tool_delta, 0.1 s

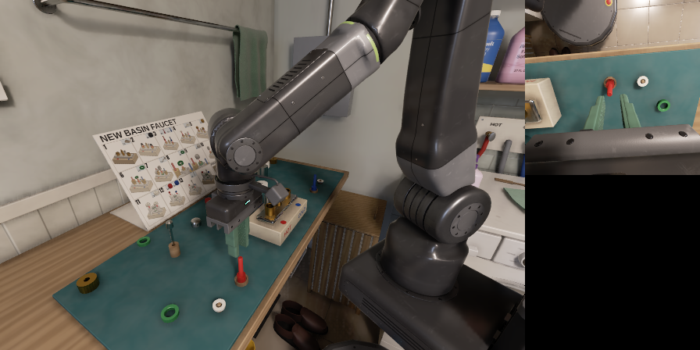R -48 326 372, 0 100 0, -50 0 -87, 23. Base. Camera 441, 0 42 91, 100 0 0

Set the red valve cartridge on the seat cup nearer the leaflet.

R499498509500500500500
